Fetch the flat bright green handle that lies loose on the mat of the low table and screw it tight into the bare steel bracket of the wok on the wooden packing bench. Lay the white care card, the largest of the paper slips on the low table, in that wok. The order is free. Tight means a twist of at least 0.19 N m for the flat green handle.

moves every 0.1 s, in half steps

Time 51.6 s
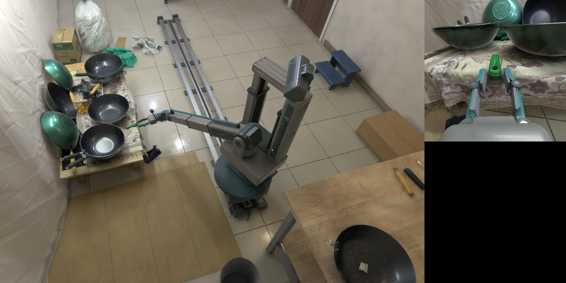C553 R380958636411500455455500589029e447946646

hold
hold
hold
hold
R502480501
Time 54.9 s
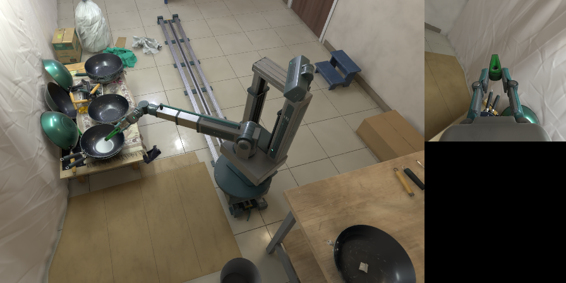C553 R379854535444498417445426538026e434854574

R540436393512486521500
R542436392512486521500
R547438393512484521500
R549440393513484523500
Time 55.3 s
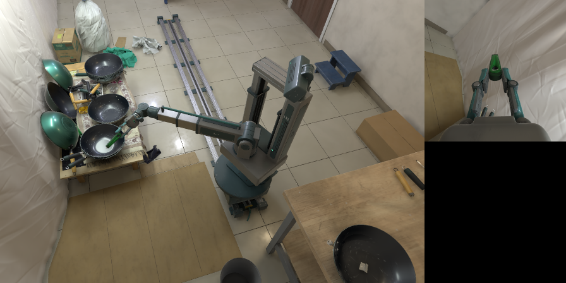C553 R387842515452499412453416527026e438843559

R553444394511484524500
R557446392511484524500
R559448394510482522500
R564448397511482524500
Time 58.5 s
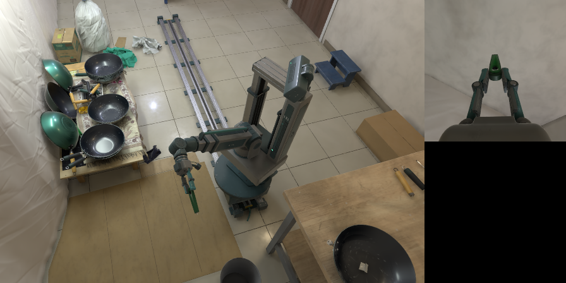C553 R495799404532512406560421511026e494803472

R617488442494472531500
R617488444492470531500
R620486447492470531500
R621488449490470530500
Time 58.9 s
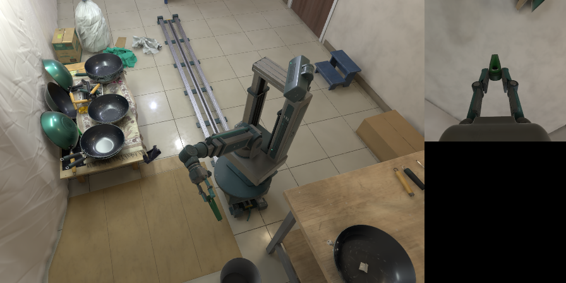C553 R517797394546516413571435526026e505800460

R621488451490470530500
R622490453487470529500
R624488454487468529500
R624490454487468529500
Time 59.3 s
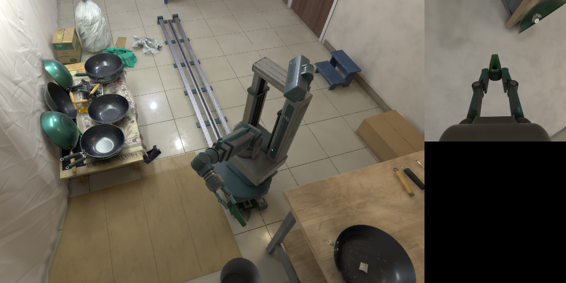C553 R539795385558520421575451544026e517796449

R625488456487468527500
R623488459485468527500
R624488461484466525500
R625490463484466525500
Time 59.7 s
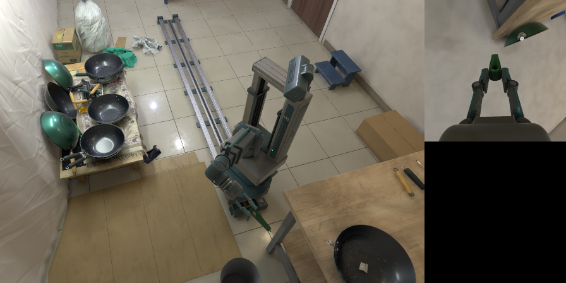C553 R562793378570524432571468562026e530792437

R625490465484466523500
R626488467484466523500
R626488468483468521500
R626488468483468519500
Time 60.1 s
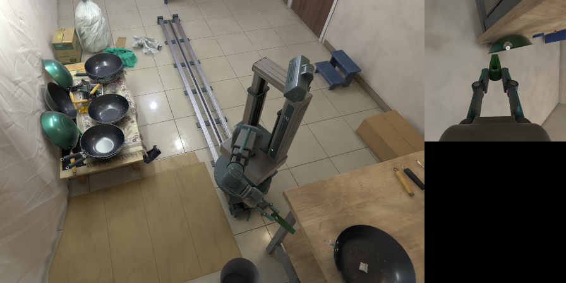C553 R585791372579528445560485578026e544788425

R619488473482470518500
R607488476484472517500
R582490483487478512500
R559494488492484508500
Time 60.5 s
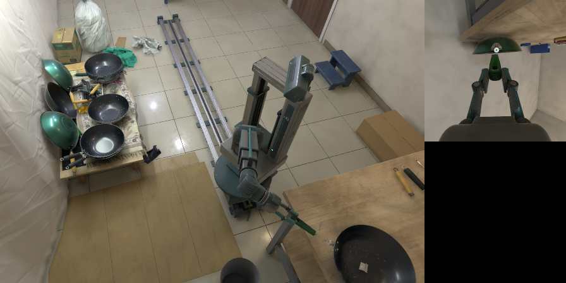C553 R603789368584532455548498588026e558784415

R531496493
hold
hold
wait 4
R512508492
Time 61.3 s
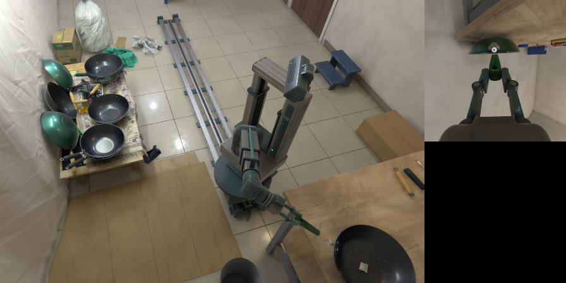C553 R605789367584532457546499589026e560783413

R525518487
R534524480498502499500
R534522480
R529516486
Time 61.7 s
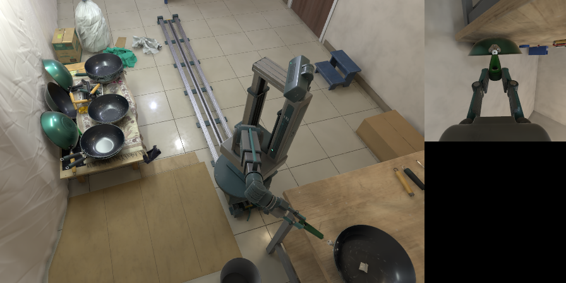C553 R611792365584531456546500589026e565786411

R522510490
R511504495
hold
hold
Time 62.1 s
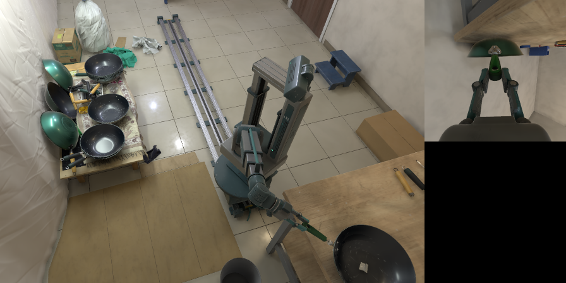C553 R613794363584531456546500589026e567788410

R500500500
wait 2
R502502499
R503502497
R503502497
R503502497
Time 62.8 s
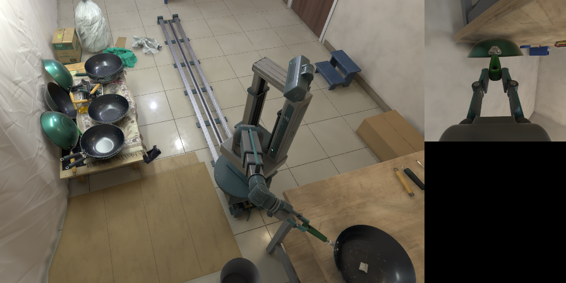C553 R614794363584531456546500589026e568788410

R504502499
R504502499
R504502499
R503502497
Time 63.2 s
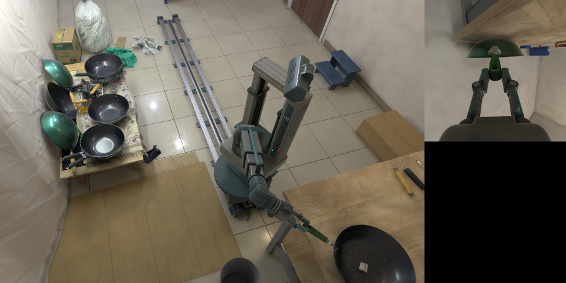C553 R615794362584531456546500589026e568788410

R505502496
R500500500
hold
hold
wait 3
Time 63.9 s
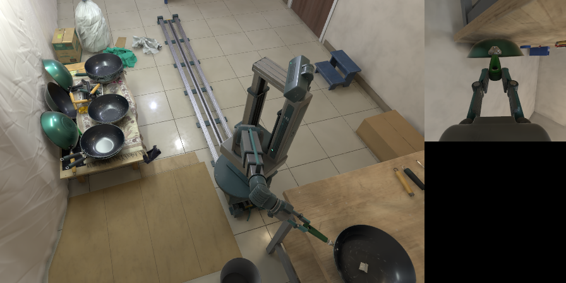C553 R615794362584531456546500589026e568788410

R500500500538514481500
R500500500576528460500
R500500500601538446500
R500502500608542442500
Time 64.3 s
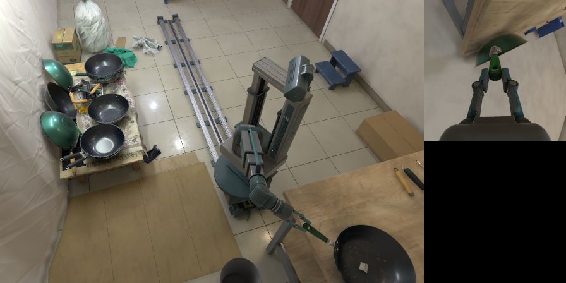C553 R615794362584531455554452569026e568788410

R500502500610542442500
R499502498610542442500
R499502498608542442500
R500500500608542442500
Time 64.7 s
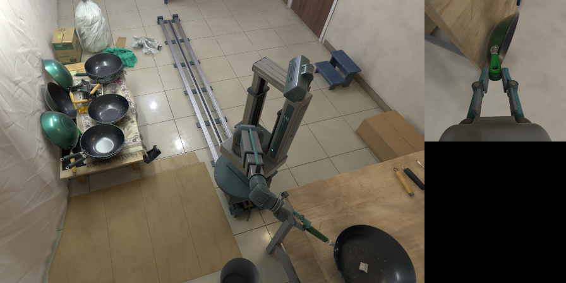C553 R615794362584531455537407506026e568788410

R500500500610542442500
R500500500610542442500
R500502500610542442500
R500502500608542442500
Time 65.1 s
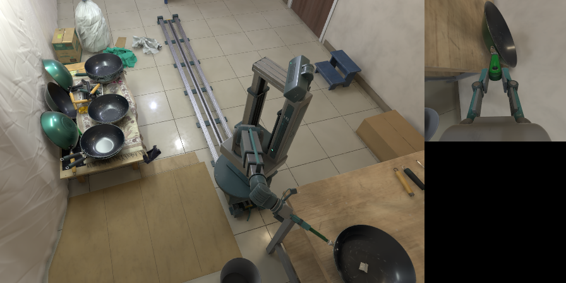C553 R615794362583531454496421439026e569788410

R500502500608542442500
R500500500610542442500
R500500500610542442500
R500500500610542442500
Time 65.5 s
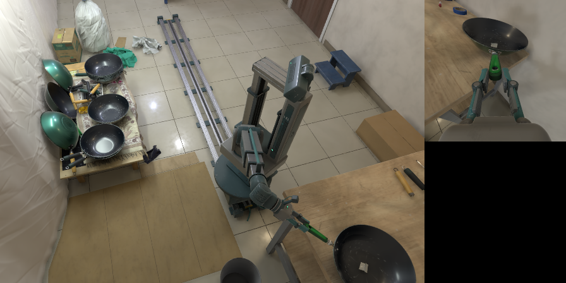C553 R615794362583532454457484411026e569788410

R500500500610542442500
R500500500603540446500
R498500501573528463500
R496500501536514481500
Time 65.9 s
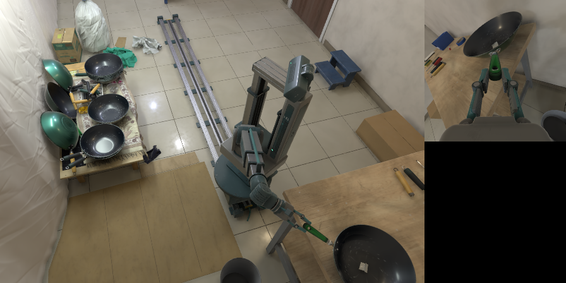C553 R615794362583533455444544430026e569787410

hold
hold
hold
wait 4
R499500502498500501519
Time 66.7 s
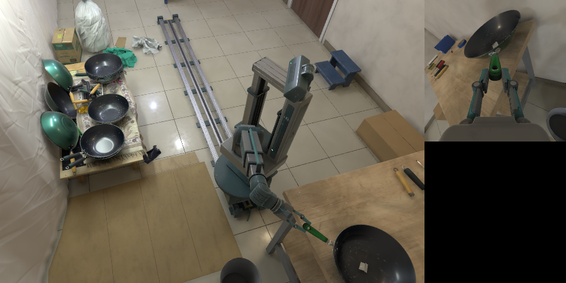C553 R615794362583533455444547431026e569788410

hold
hold
hold
hold
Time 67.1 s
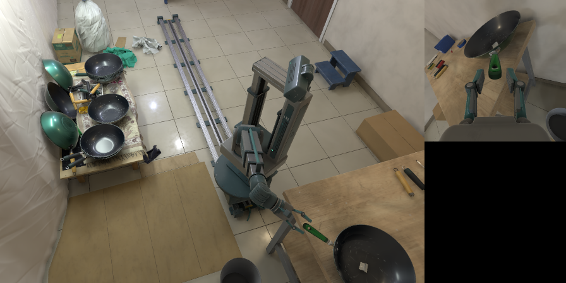C553 R614794363583533455444546431045e569788410

hold
R501500498479492512500
R503500497443476533500
R507502496408464551500
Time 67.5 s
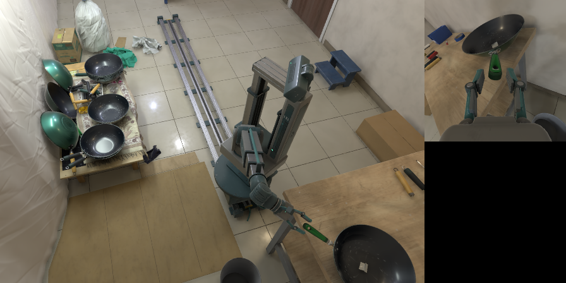C553 R615794362583533455446524419045e569788410

R513504494392456560500
R514506492386456561500
R516506491386454561500
R512506492386454561500
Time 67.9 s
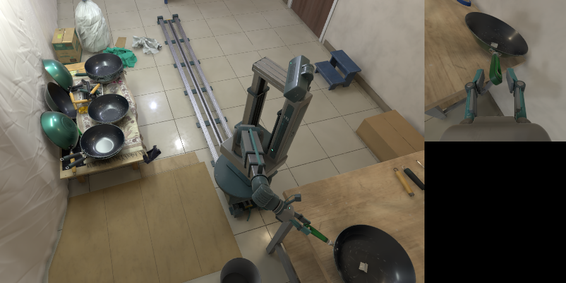C553 R617795361583533455476448418045e571788409

R509504495384454562500
R503502497384454562500
R502500499384456562500
R500500500386456561500
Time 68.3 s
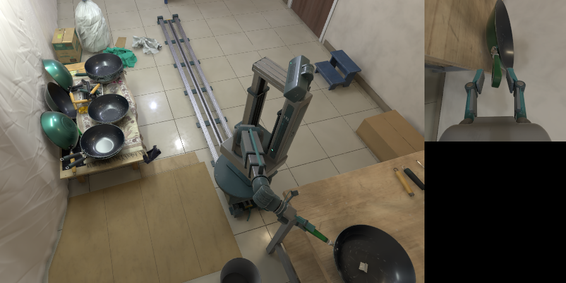C553 R618796360583533455522406473045e572789408

R500500500386456561500
R498500501387454563495
R500500500385454564500
R500500500384454562500
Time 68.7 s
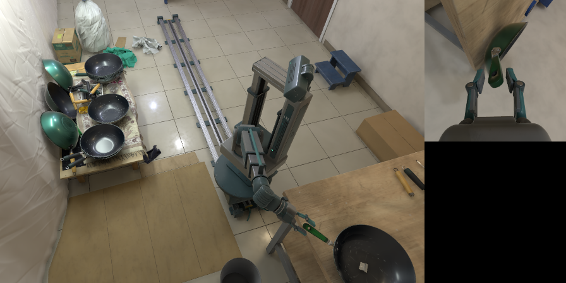C553 R618796361583533455553430547041e572788408

R500500500384454562500
R500500500386456561500
R500500500386456561500
R500500500386456561500
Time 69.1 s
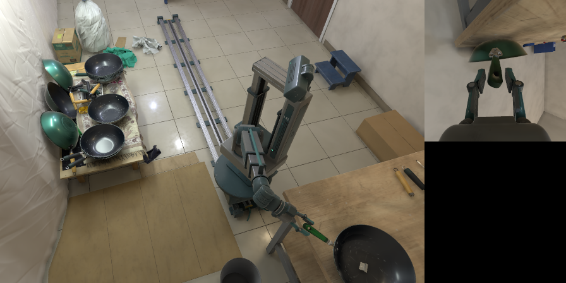C553 R618796361583533455547501588040e572789408

R500500500384454562500
R500500500384454562500
R500500500384456562500
R500500500406464549500
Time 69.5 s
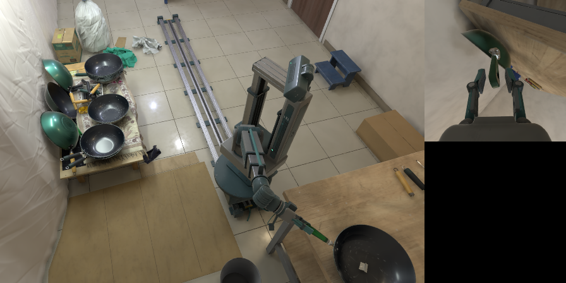C553 R618796360583532455509572569040e572789408

R500500500444478530500
hold
hold
hold
hold
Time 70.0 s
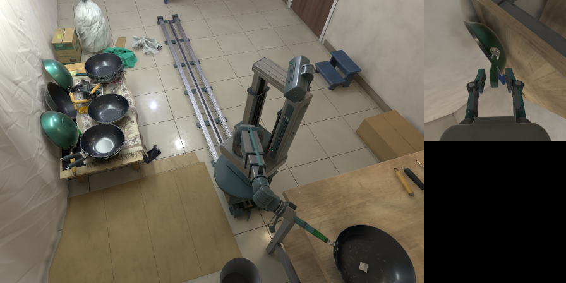C553 R618796361583533455498582557040e572789408

R500500500500500500460
hold
hold
hold
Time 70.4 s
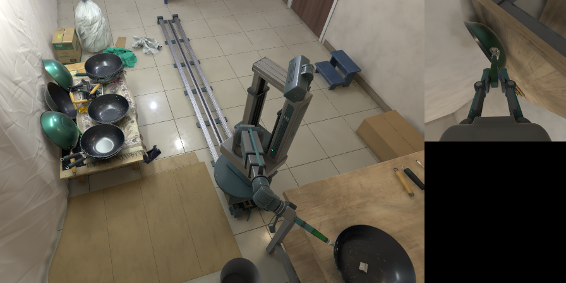C553 R618796360583533455498583556013e572789408

hold
hold
R500502500523510487500
R500502500561524466500
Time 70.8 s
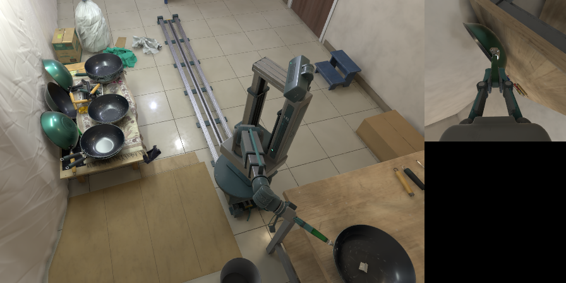C553 R618796361583533455504578563012e572789408

R500500500595538448500
R500500500614544439500
R500500500619546437500
R499500498619548435500
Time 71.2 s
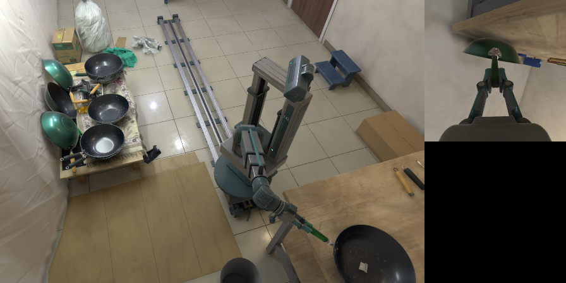C553 R618796361583532455543513589012e571789408

R499500498605542443500
R499500498578532459500
R500500500556522472500
R500500500480492510500
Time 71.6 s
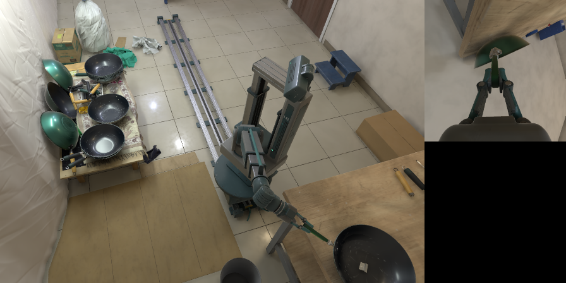C553 R618796360583533455555462575012e572789408

hold
hold
hold
hold
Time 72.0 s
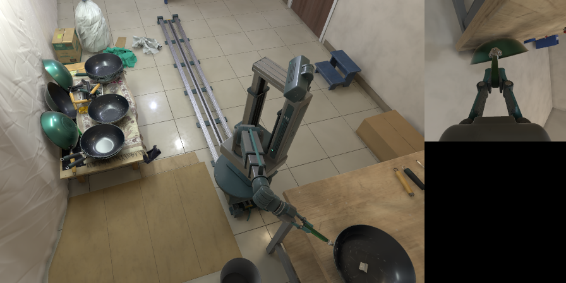C553 R618796360583532455552481583012e571789408

R500500500531512483500
R500500500563524466500
R500500500585534455500
R500500500590536452500
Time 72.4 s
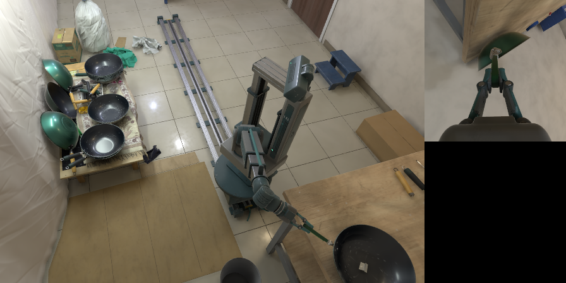C553 R618796361583532455555443561012e571789408

R500502500590536452500
R500502500592536451500
R500502500592536451500
R500500500589534454500
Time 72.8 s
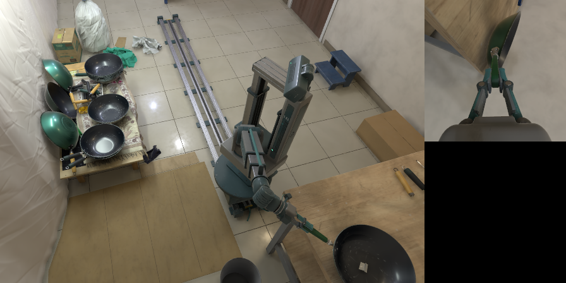C553 R618796361584532455539408506012e571789408

R500500500571528463500
R500500500551520473500
R500502500536514481500
R499502498531512483500
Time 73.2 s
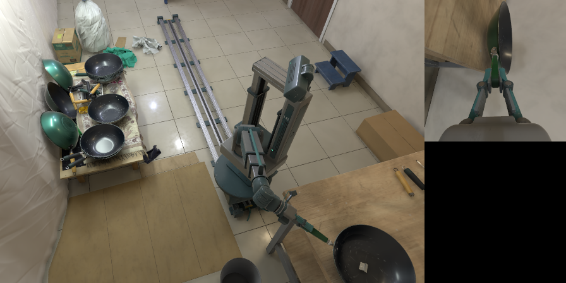C553 R618796361584532455521406472012e572789408

R499502498531512485500
R500500500531512485500
R500500500531512485500
R500500500529512486500
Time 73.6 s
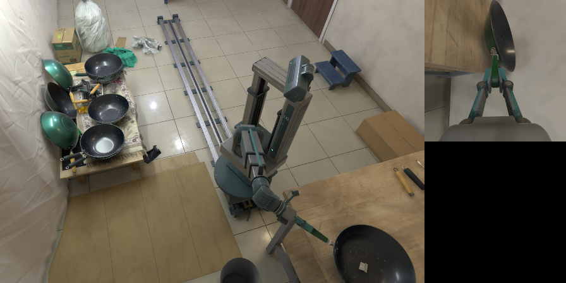C553 R618796361584532455509412454012e571789408

R500502500531512485500
R500502500531512485500
R500502500531512485500
R500500500533514484500
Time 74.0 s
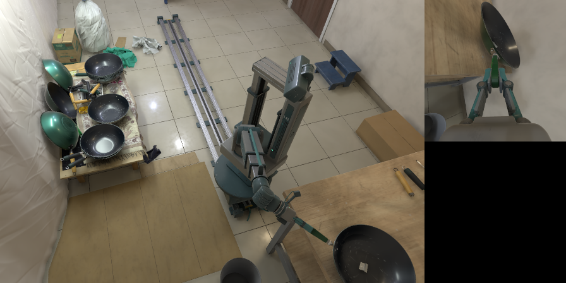C553 R618796361584532455496422438012e571789408

R500500500551520475500
R500500500571528463500
R499502498585534455500
R500502500591536454500
